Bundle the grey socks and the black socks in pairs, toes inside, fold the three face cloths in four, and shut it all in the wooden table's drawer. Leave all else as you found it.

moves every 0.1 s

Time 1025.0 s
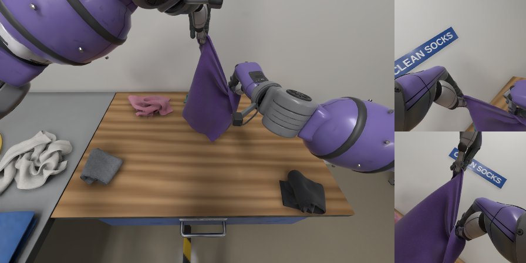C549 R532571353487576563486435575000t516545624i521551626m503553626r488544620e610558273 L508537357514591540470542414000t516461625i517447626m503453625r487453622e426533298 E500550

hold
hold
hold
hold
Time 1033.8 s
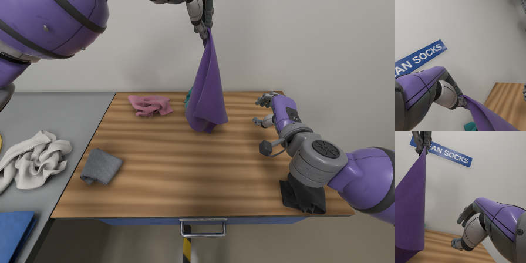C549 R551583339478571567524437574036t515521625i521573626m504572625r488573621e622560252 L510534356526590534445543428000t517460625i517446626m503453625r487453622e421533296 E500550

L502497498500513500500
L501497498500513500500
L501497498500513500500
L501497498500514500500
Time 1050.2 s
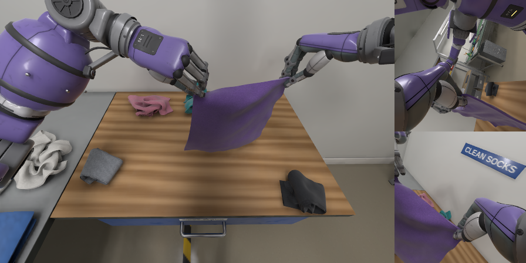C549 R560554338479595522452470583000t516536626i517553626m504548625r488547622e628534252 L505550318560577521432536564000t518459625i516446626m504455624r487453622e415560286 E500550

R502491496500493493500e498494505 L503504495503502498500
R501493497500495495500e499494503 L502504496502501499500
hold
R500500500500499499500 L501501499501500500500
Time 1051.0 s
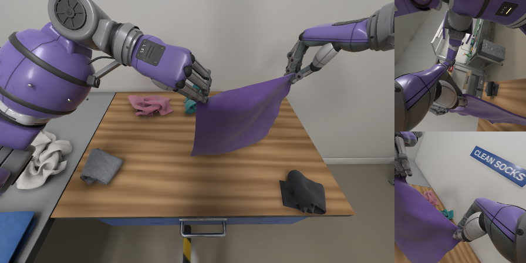C549 R561552337485597521443474578000t516536626i517553626m504548625r488547622e627532253 L506552316562575524433534566000t518459625i516446626m504455624r487453622e415562284 E500550

hold
hold
hold
hold
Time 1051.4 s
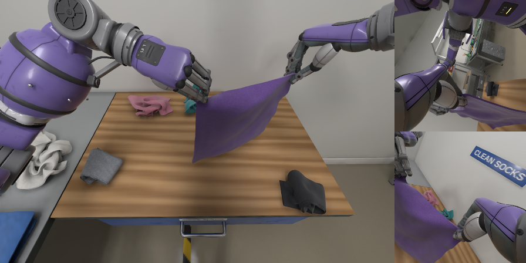C549 R561552337485597521443474578000t516536626i517553626m504548625r488547622e627532253 L506552316562575524433534566000t518459625i516446626m504455624r487453622e415562284 E500550

hold
hold
hold
hold
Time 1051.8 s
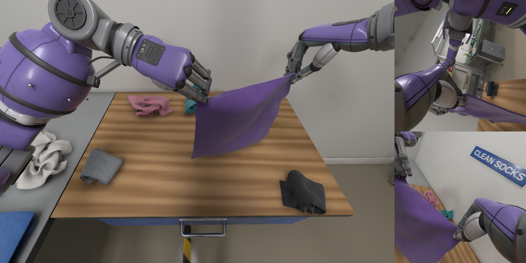C549 R561552337485597521443474578000t516536626i517553626m504548625r488547622e627532253 L506552316562575524433534566000t518459625i516446626m504455624r487453622e415562284 E500550

hold
hold
hold
hold
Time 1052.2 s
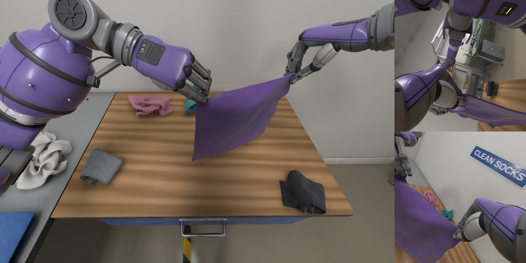C549 R561552337485597521443474578000t516536626i517553626m504548625r488547622e627532253 L506552316562575524433534566000t518459625i516446626m504455624r487453622e415562284 E500550

hold
hold
hold
hold
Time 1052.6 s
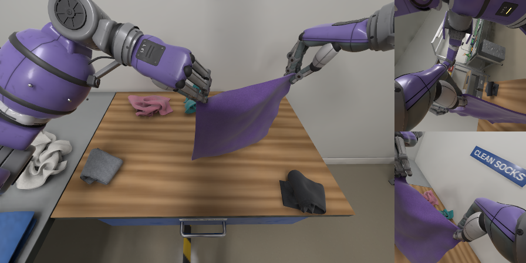C549 R561552337485597521443474578000t516536626i517553626m504548625r488547622e627532253 L506552316562575524433534566000t518459625i516446626m504455624r487453622e415562284 E500550

hold
hold
hold
hold
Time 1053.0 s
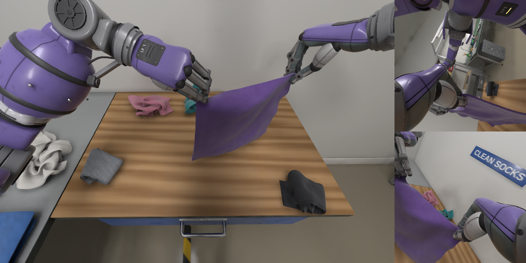C549 R561552337485597521443474578000t516536626i517553626m504548625r488547622e627532253 L506552316562575524433534566000t518459625i516446626m504455624r487453622e415562284 E500550

hold
hold
hold
hold
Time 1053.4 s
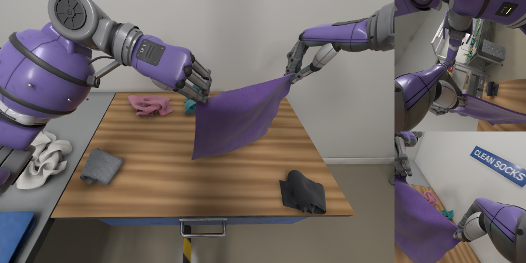C549 R561552337485597521443474578000t516536626i517553626m504548625r488547622e627532253 L506552316562575524433534566000t518459625i516446626m504455624r487453622e415562284 E500550

hold
hold
hold
hold
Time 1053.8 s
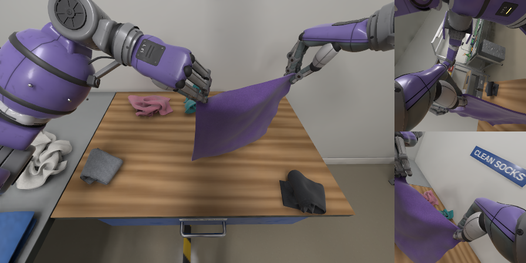C549 R561552337485597521443474578000t516536626i517553626m504548625r488547622e627532253 L506552316562575524433534566000t518459625i516446626m504455624r487453622e415562284 E500550

hold
hold
hold
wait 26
R506500496 L505500497
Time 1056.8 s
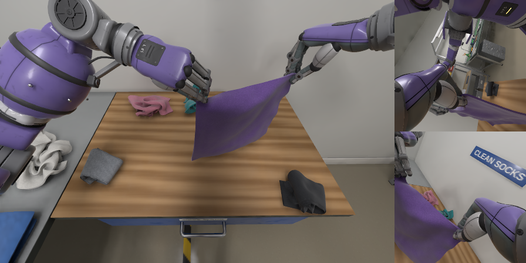C549 R561552337485597521443474578000t516536626i517553626m504548625r488547622e627532253 L506552316562575524433534566000t518459625i516446626m504455624r487453622e415562284 E500550

R512500492499500500500 L511500492
R518500488499500499500 L517500487
R522500486498500499500 L521500484
R524501485497500499500 L523501484
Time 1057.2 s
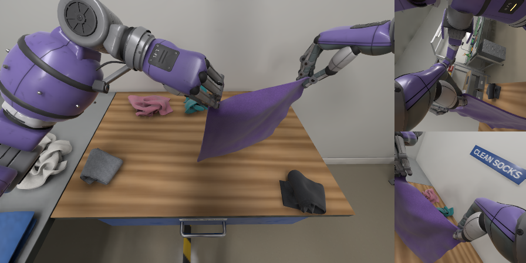C549 R568552332486597519443476579000t516536626i517553626m504548625r488547622e629531246 L513552311562575524433534566000t518459625i516446626m504455624r487453622e418563286 E500550

R525502484497500498500 L524502484
R523503485498500498500 L522503484
R520503486498500498500 L519502485
R517503488497500498500 L517503487
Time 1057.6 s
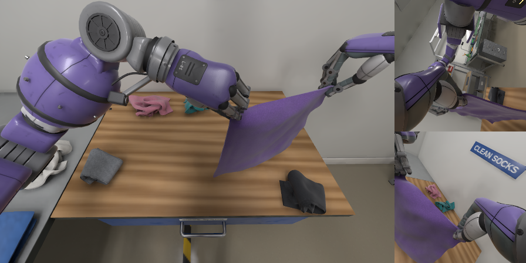C549 R578553326489598516442480579000t516536626i517553626m504548625r488547622e631529236 L523553305562575524433534566000t518459625i516446626m504455624r487453622e423564288 E500550

R514504490497500498500 L513504489
R511505492497500498500 L510505491e503501501
R507507493497500498500 L507507493
R504512495495500497500 L504512494
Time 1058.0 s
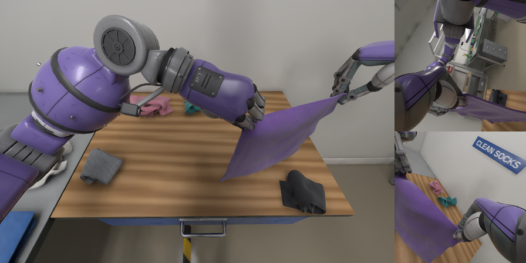C549 R583555322492599512442485580000t516536626i517553626m504548625r488547622e631528232 L528555301562575524433534566000t518459625i516446626m504455624r487453622e424565289 E500550

R501518497492500495500 L502518495
R500521499492500494500 L500522497
R499522501494500495500 L500523500499499499500
R497520505496500497500 L498520504498498499500
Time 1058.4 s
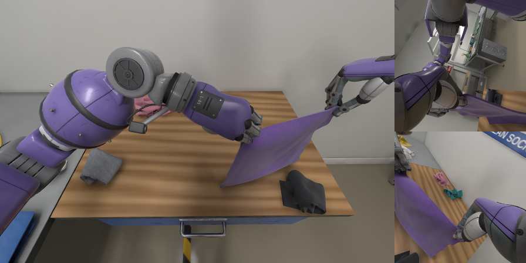C549 R584564321499600501441498581000t516536626i517553626m504548625r488547622e631530236 L528564299562575524433535566000t518459625i516446626m504455624r487453622e423570285 E500550

R496516510 L496516510497496499500
R494514516 L494513517496495499500
R492512521 L492512521496495499500
R491511524 L491512524496496499500
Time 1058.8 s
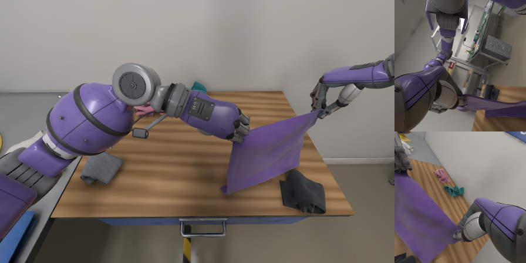C549 R581570327500600500441500581000t516536626i517553626m504548625r488547622e630533243 L526571306562575524430539559000t518459625i516446626m504455624r487453622e421574281 E500550

R491511525 L491511525497496499500
R491511524 L491511524497496499500
R491511522e493503521 L491511522497496499500
R492512521501500500500e493504518 L492512521498497499500
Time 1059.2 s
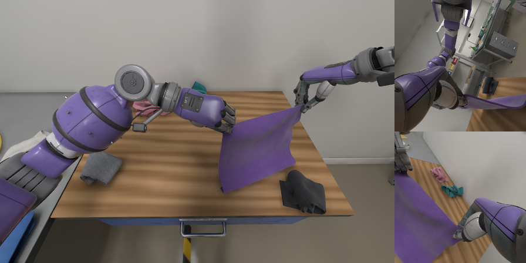C549 R577575337500600499441500581000t516536626i517553626m504548625r488547622e627536254 L522576316562575523427544553000t518460625i516446626m504455624r487453622e421575280 E500550

R493511520502500501500e493506516 L493512520
R493512519 L493512520
R493512519502500501500 L492512520
R493512519 L492511519
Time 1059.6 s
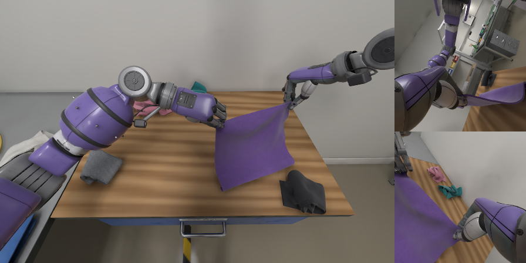C549 R574580346498600501441498581000t516536626i517553626m504548625r488547622e623539261 L519581325562575523427544552000t518460625i516446626m504455624r487453622e423576280 E500550

R493512520502500501500 L493512520
R493511520 L493512520
R493512520502501501500 L492511520e504496506
R492512519 L492511519
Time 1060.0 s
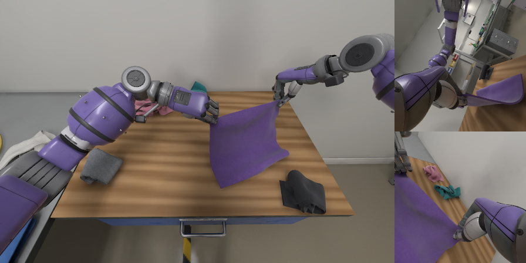C549 R571586355497600503441495581000t516536626i517553626m504548625r488547622e619542268 L515586334562575523427544552000t518459625i516446626m504455624r487453622e425576282 E500550

R492512519502500501500 L493512519
R493511519 L493512519
R493511519 L493512519
R493511517502500500500 L494511518
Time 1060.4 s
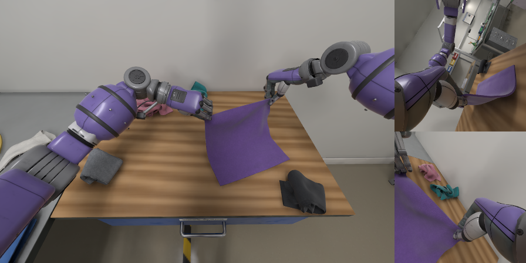C549 R567591363496600505441494581000t516536626i517553626m504548625r488547622e614546275 L512591342562575523427544552000t518459625i516446626m504455624r487453622e429575284 E500550

R494510515502500501500 L494509516
R496508512 L495507512
R497505509 L496505509
R498502504501500500500 L498503505
